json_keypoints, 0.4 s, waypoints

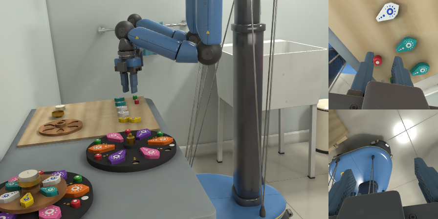R 362 -318 879, 0 0 -100, -17 -99 0, 94. L 379 151 874, 0 1 -100, 83 -56 0, 30. Base. Camera 267 1516 1207, -1 -95 -30, -100 3 -6
{"right": {"points": [362.6, -317.9, 999.2, 372.0, -261.9, 879.1, 352.7, -374.3, 879.3]}, "left": {"points": [378.4, 149.9, 993.6, 399.5, 136.4, 873.5, 357.8, 164.8, 873.6]}, "base": [0.0, 0.0, 0.000]}

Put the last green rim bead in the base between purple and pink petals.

{"right": {"points": [362.8, -318.0, 999.1, 372.2, -262.0, 879.0, 352.9, -374.3, 879.2]}, "left": {"points": [370.4, 73.5, 976.6, 391.1, 59.3, 856.5, 349.1, 87.3, 856.6]}, "base": [-0.1, 0.1, 0.000]}
